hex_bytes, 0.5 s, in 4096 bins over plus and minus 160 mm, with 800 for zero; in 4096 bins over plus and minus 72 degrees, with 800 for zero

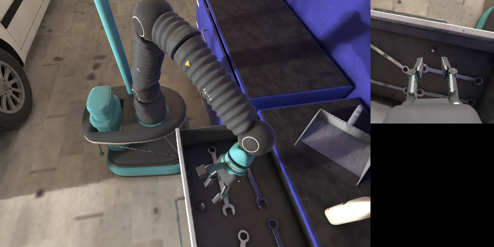R 75 613 164, -33 91 -26, -39 12 91, 42. Camera 1272, -1 84 55, 100 2 0

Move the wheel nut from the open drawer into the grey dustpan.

7937D59AF78592178D902
